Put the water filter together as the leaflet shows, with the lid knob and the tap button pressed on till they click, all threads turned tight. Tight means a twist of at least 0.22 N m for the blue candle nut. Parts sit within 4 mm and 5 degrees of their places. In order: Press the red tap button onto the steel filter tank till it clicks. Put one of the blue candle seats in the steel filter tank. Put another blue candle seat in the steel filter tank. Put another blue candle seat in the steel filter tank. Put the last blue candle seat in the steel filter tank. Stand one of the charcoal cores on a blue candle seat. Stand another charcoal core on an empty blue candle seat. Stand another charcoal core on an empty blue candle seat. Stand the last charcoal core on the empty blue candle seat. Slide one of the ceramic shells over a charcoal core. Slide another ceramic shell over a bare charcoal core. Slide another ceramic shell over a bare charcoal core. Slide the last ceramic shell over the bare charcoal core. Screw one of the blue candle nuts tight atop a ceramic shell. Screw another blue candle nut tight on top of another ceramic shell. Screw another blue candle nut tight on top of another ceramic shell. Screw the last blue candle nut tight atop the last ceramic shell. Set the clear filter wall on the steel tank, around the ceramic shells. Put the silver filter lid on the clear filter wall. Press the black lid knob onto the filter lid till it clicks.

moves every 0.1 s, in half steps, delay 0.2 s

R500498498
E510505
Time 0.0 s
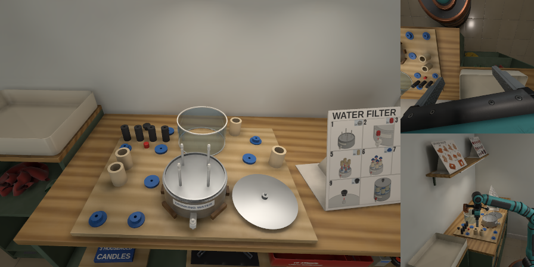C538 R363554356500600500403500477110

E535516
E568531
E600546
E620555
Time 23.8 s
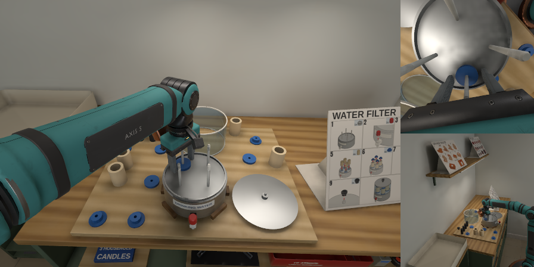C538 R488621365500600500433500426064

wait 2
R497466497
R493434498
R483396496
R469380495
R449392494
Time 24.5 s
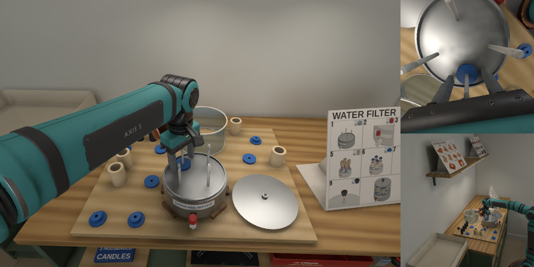C538 R488616365500600500433500426064

R430424493
R420488494
R418550493
R421596493
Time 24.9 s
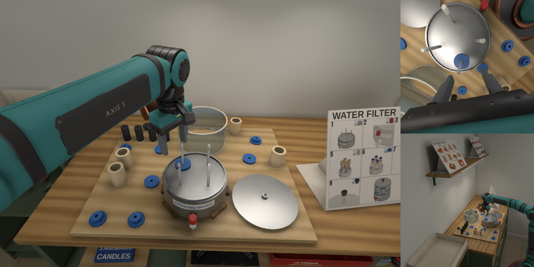C538 R480601365500600500433500426064

R427618493
R435624494
R446622494
R462604494
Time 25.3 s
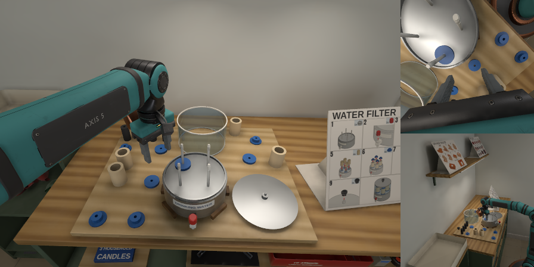C538 R468615364500600500433500426064

R475580496
R486550496
hold
hold
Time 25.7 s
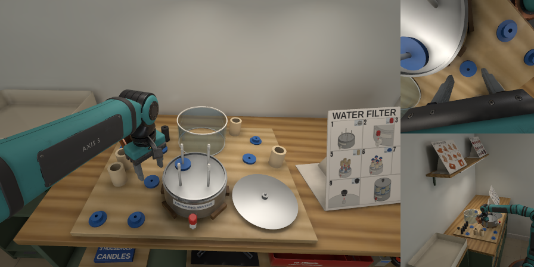C538 R462631363500600500433500426064

hold
R499498499
hold
R499500499
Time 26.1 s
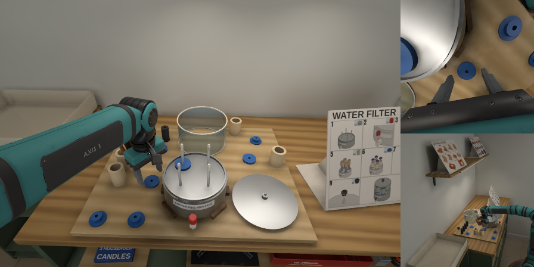C538 R462634363500600500433500426064

R500512500
R499524501
R499532501
R497534500
R499528499
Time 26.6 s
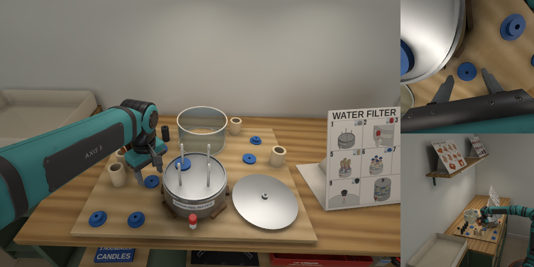C538 R462637364500600500433500426064

R499520499
hold
R500504497
hold
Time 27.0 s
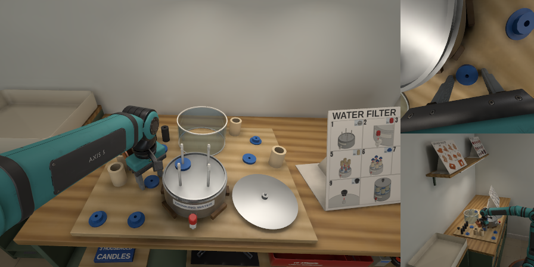C538 R462641364500600500433500426064

R500498497500500500478
R499498499
hold
hold
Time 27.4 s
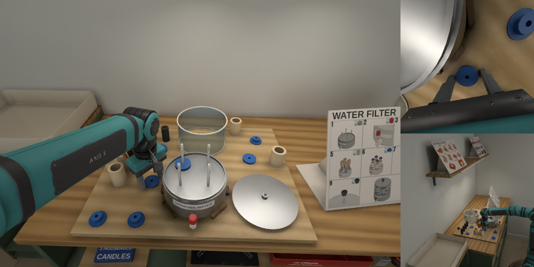C538 R462641364500600500433500426048

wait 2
R499470499500500500490
R500440497
R506400495
R512374492
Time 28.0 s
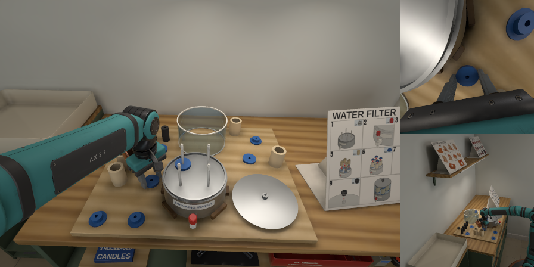C538 R462638364500600500433500425048

R525360486500498500500
R538354479
R554358473500496500500
R567364467
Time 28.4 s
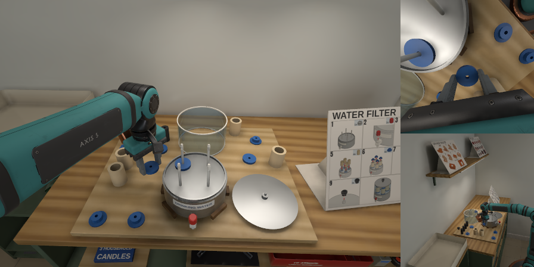C538 R465618363500600500434500425048

R583382462500496500500
R601404455499494498500
R618436447499494498500
R630464443499492498500
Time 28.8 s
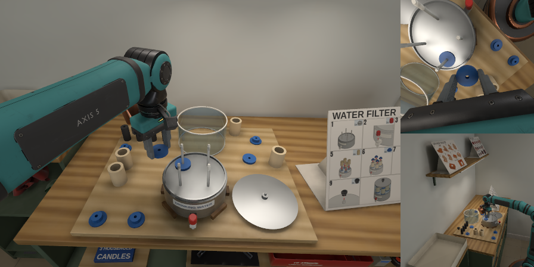C538 R477599357499600500435500424048

R635486440499492498500
R631498443
R604514451500494497500
R571524465
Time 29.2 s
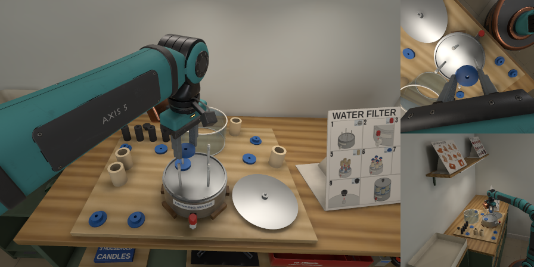C538 R497595349499600500439499421048

R540524480
hold
hold
R502500496500500500500
